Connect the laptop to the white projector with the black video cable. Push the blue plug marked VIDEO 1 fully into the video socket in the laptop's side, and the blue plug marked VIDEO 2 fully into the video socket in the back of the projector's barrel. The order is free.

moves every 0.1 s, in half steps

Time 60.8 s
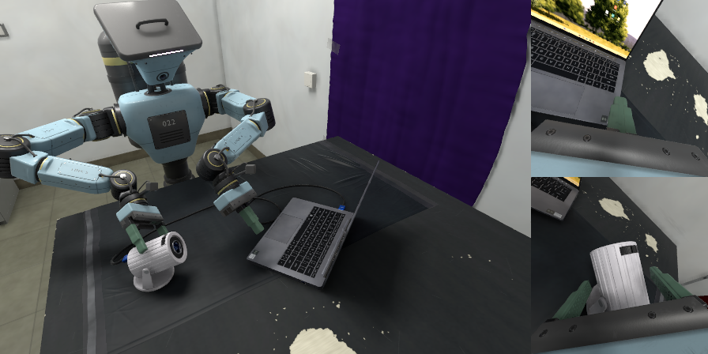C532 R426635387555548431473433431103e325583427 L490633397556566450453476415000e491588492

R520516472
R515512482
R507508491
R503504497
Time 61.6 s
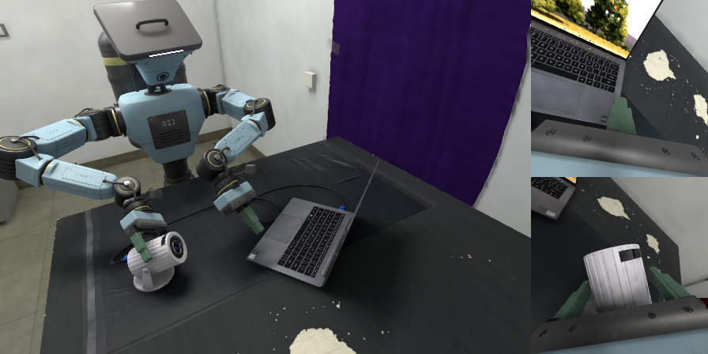C532 R429638384555548432473433431093e329584426 L490633397556566450453476415000e491588492

R500500500500500500460
R500500500500500500460
R500500500500500500490
R500500500500500500490
R500500500500500500490
hold
R500496500
R500482500
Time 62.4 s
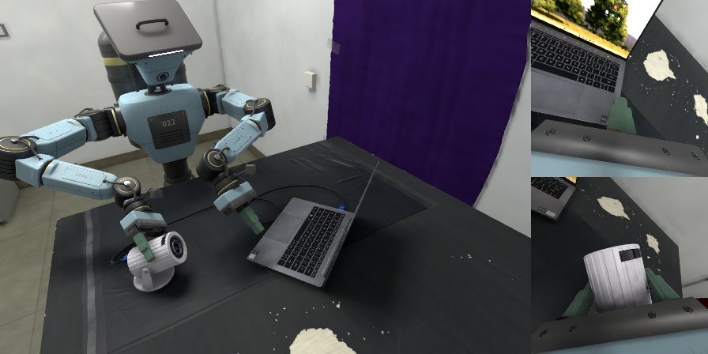C532 R429638384555548432473433431082e329584426 L490633397556566450453476415000e491588492

R501466497
R507458483
R515464463
R526476440498504501500
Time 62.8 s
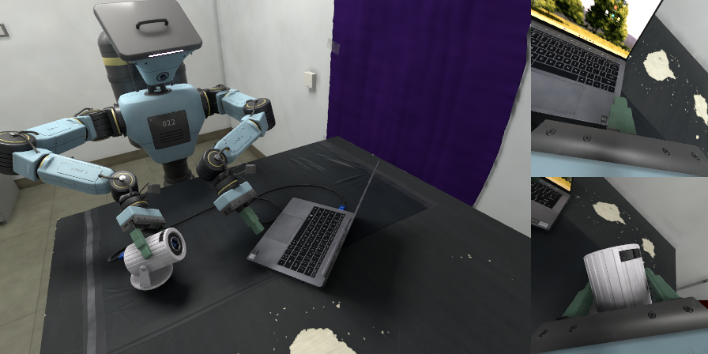C532 R432630378555548431472433431082e330580427 L490633397556566450453476415000e491588492

R531490424e556490496
R535496416500504500500
R534496414500504500500
R536498414499504503500
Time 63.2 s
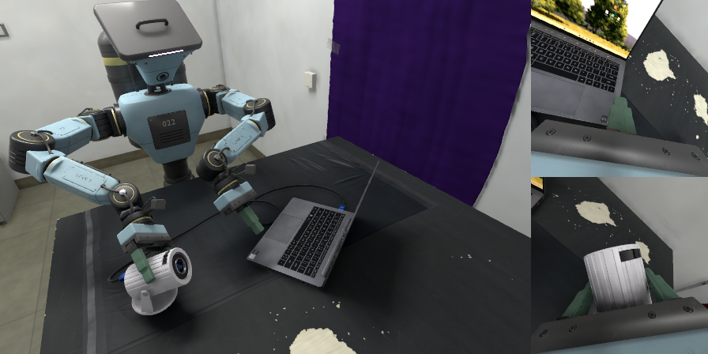C532 R440630359552548430470433432082e343580426 L490633397556566450453476415000e491588492

R535500416499506503500
R530504428
R523512443
R512518468498502501500
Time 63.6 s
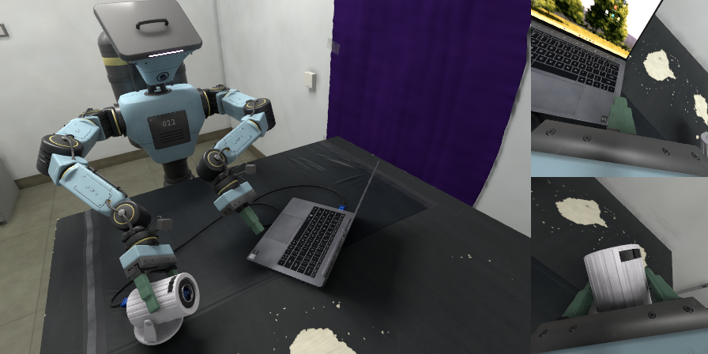C532 R446632345550548428469433433082e359585427 L490633397556566450453476415000e491588492

R503520490
R497514499500500500500
R498504501
hold
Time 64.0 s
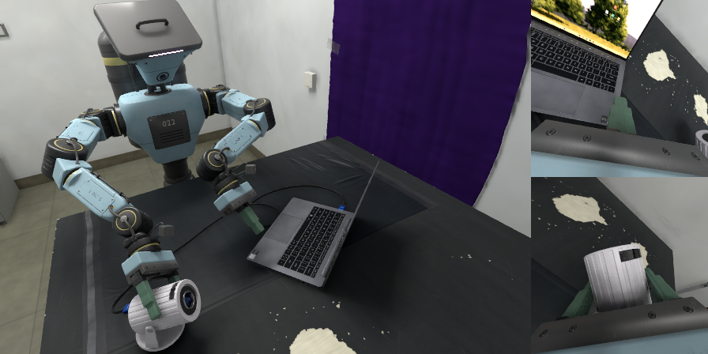C532 R446635344550548428468433433082e361588427 L490633397556566450453476415000e491588492

hold
hold
R498504501 L492514490
R500508500 L484528478
R500508500 L476544468502500499500
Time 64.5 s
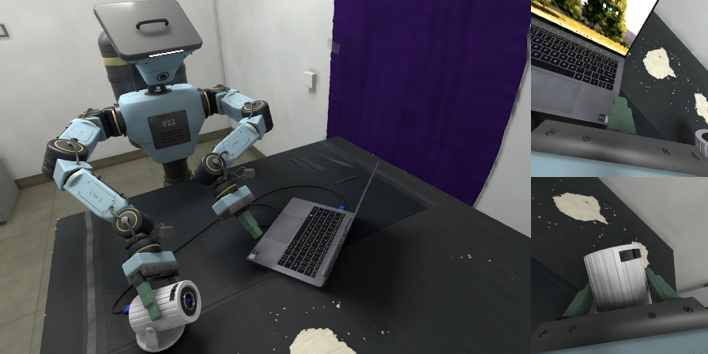C532 R446636344550548428468433433082e361588427 L488636395556566450453476415000e488590490

R501504502 L472552463
R498502501 L477554464502500499500
R498502501 L487550469
L501544478
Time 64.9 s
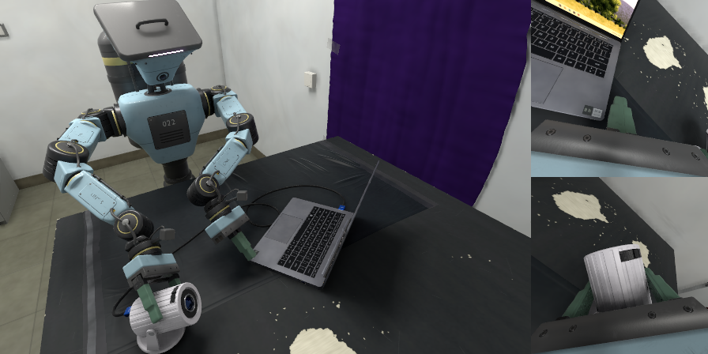C532 R446637344550548428468433433082e361589427 L484646388556567451453477415000e474599484

L510536486499502498500
R500498500 L514528491
L511520496
L513510506
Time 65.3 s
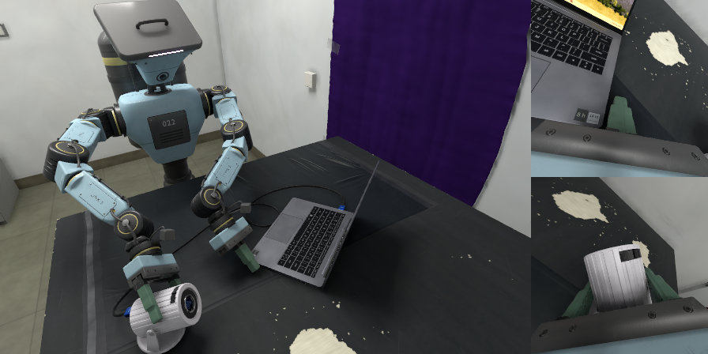C532 R446637344550548428468433433082e361589427 L486654384556566451452478415000e471603483

L515502518
L516498533506510498500e561480517
L517498543512520498500
L529500553515520495500
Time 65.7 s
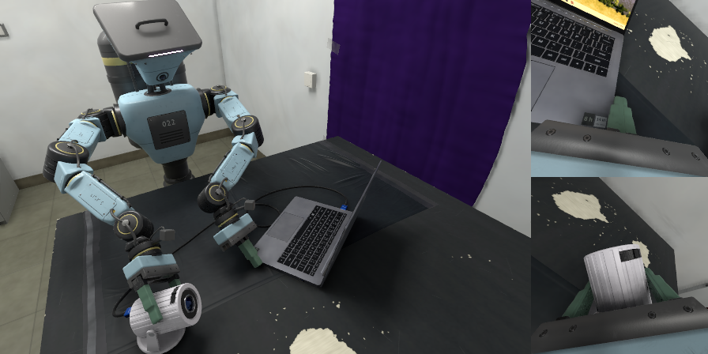C532 R446637344550548428468433433082e361589427 L487655390552568449445481419000e482600487

L537500553517522494500
L542500549517522494500
L548498547513518495500
L548500541509514497500
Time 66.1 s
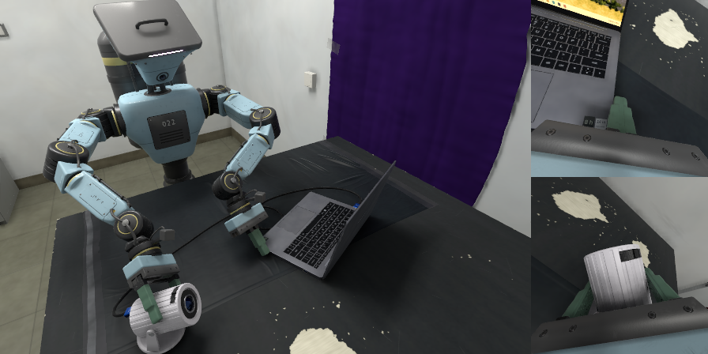C532 R446637344550548428468433433082e361590427 L492655399546572448433490427000e496597496

L545500533506512498500
L538500525504508499500e533488529
L534500518504502499500
hold
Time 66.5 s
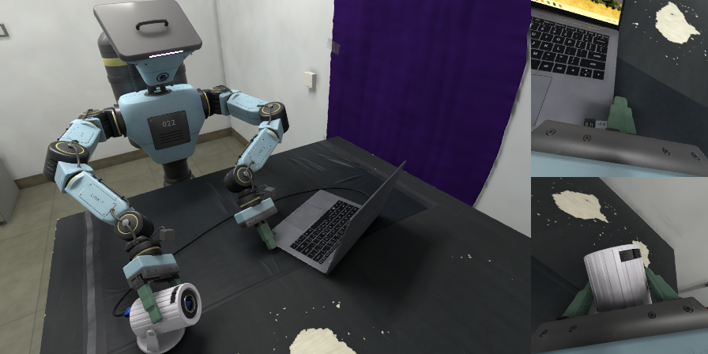C532 R446637344550548428468433433082e361590427 L497655405540574446426492434000e503595501

L522500507501498497500
hold
hold
hold
R501500502
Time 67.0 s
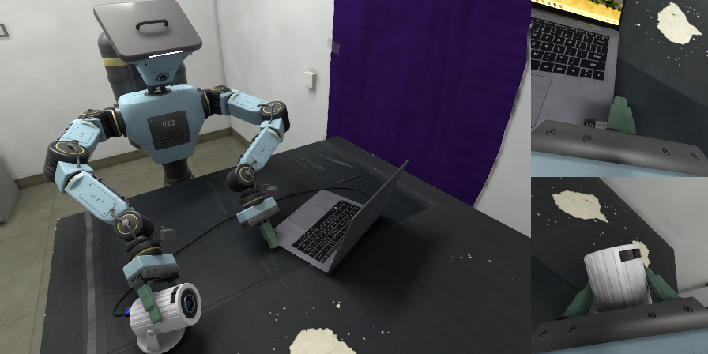C532 R446637344550548428468433433082e361590427 L498655405540574446426492434000e504595502

R501502502500500500522
hold
hold
hold
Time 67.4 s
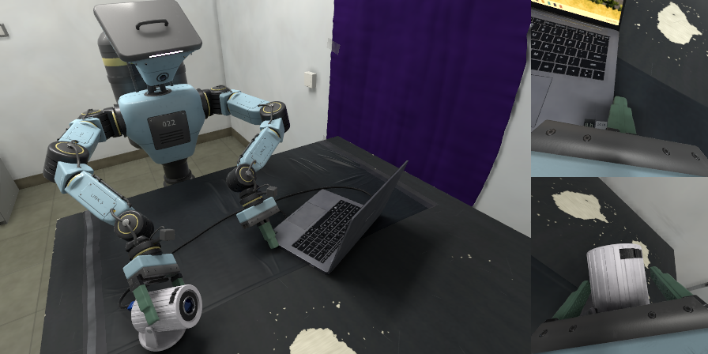C532 R446637344550548428468433433104e361590427 L498655405540574446426492434000e504595502

L511500502
L508500497
L502496493
R494494508 L489484493
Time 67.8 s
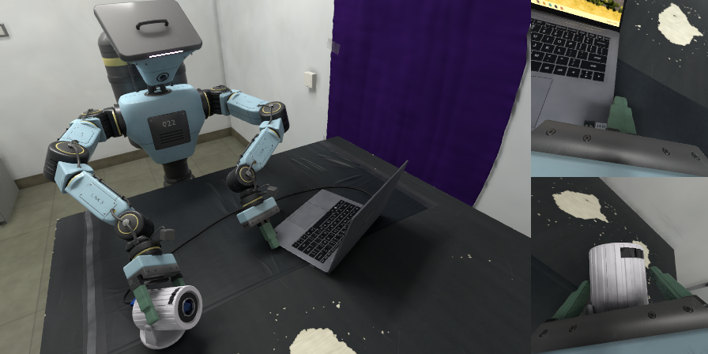C532 R446638344550548428468433433104e361590427 L499654404541574447426493433000e503595501

R486488520 L477470500
R478480529 L474456511
R476476536 L477448525500500500525
R473472539 L482440540e520456523
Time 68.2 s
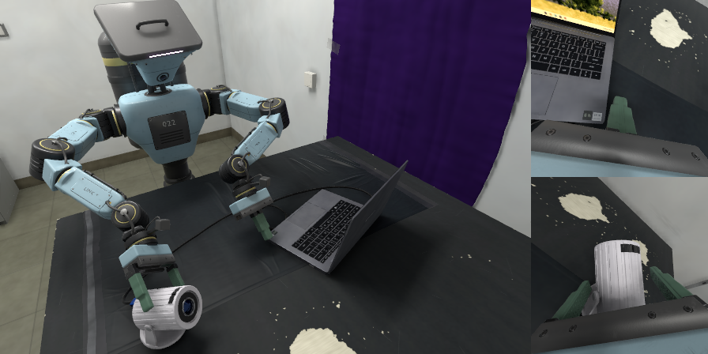C532 R442634350550548428468433433104e352586426 L494646407541574447426493433005e504591502

R473468539 L489436553502500499540
R475464538 L493434560502500499528
R475464538 L494438561501500502527
R479468531 L496448550
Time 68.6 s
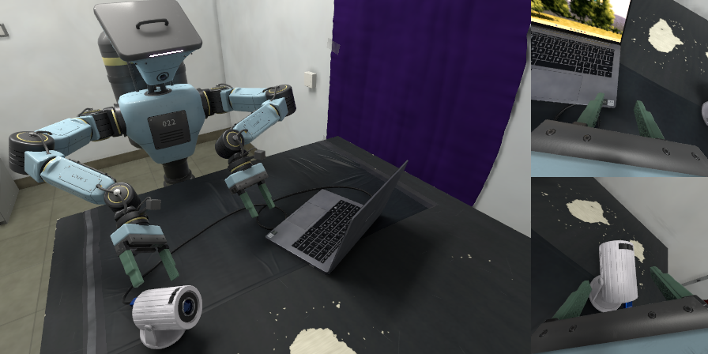C532 R436626359550548428468433433104e341580426 L492631419541574447426493433060e510582510

R486476520 L496464537500500500500
R493488509 L498482520
R497494503 L500492506
L501498502
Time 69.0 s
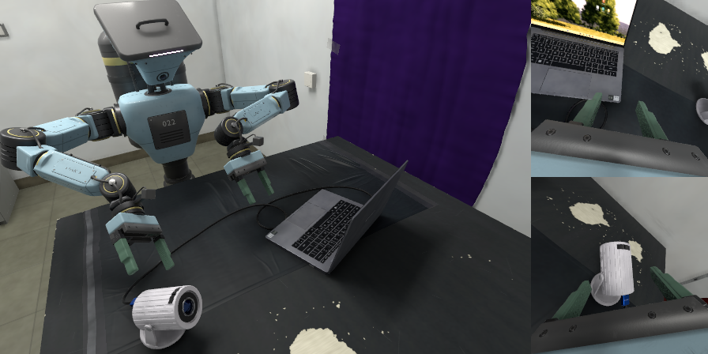C532 R434622362550548428468433433104e338578426 L491626425541574447426493433060e513579514

hold
hold
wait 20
R488484519
R475468538
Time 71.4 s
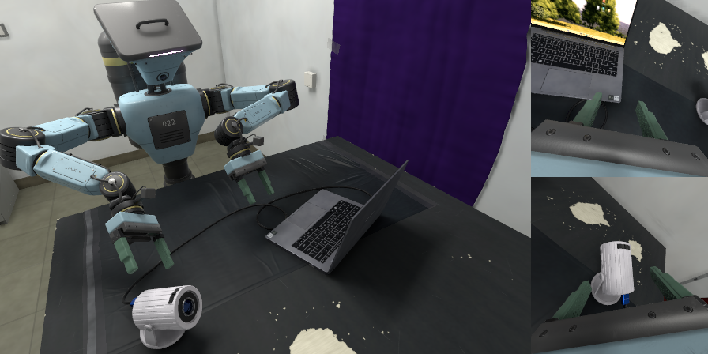C532 R433621363550548428468433433104e336577427 L491626425541574447426493433060e513579514

R471462544
R472464541
R473466539
R474470536
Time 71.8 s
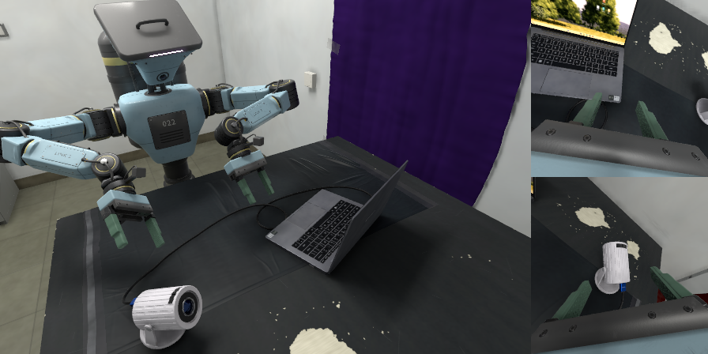C532 R426613373550548428468433433104e327573429 L491626425541574447426493433060e513579514

R484482522e480482509
R494492508
hold
hold
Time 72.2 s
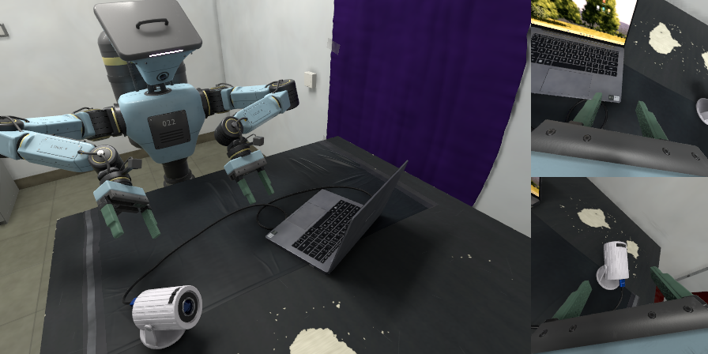C532 R424611376550548428468433433104e324570430 L491626425541574447426493433060e513579514

hold
hold
hold
hold
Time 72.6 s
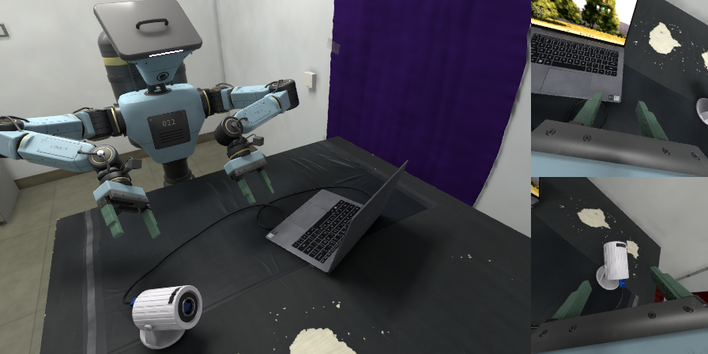C532 R424611376550548428468433433104e324570430 L491626425541574447426493433060e513579514

hold
hold
hold
hold
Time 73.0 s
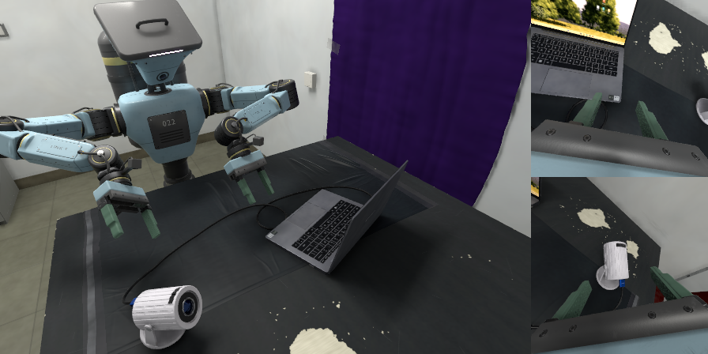C532 R424611376550548428468433433104e324570430 L491626425541574447426493433060e513579514

done
